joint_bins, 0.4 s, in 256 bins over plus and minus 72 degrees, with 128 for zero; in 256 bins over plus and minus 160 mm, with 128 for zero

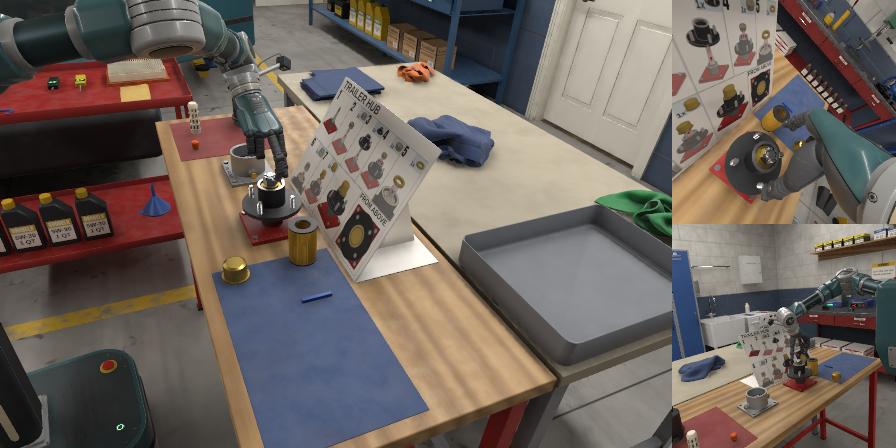R joints 106 27 -122 93 -97 96 -33, 557 -171 161, 0 0 -100, 9 -100 0, 96, tips 15 -12 123, 23 101 126, 6 105 125, -10 40 66, -21 39 59. Torso joints 711. Base. Camera 237 -1024 633, 41 71 -57, 88 -47 4

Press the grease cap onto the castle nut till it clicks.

129 131 128 134 127 128 135 219 128 140 130 129 120 130 128 121 128 128 128 128 128 128 128 128 128 128 128
